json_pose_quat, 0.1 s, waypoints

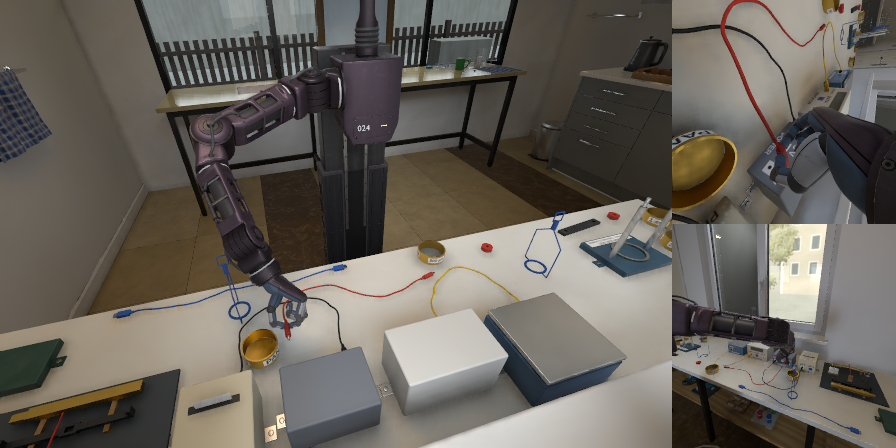R 553 -328 87, 62 -21 -76, -1 96 -27, 3, tips 14 26 90, 16 46 92, 6 37 54, -8 36 47, -18 35 44. Base. Camera 946 -302 616, -80 17 -58, 23 97 -4
{"arm": {"position": [0.553, -0.328, 0.087], "rotation": [0.324, -0.050, 0.936, -0.128], "gripper": 0.003, "thumb": [0.014, 0.026, 0.090], "index": [0.016, 0.046, 0.092], "middle": [0.006, 0.037, 0.054], "ring": [-0.008, 0.036, 0.047], "little": [-0.018, 0.035, 0.044]}, "base": [0.000, 0.000, 0.000]}

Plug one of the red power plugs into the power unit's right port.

{"arm": {"position": [0.575, -0.323, 0.047], "rotation": [0.323, -0.047, 0.936, -0.129], "gripper": 0.000, "thumb": [0.014, 0.027, 0.089], "index": [0.017, 0.042, 0.090], "middle": [0.006, 0.037, 0.055], "ring": [-0.008, 0.035, 0.049]}}
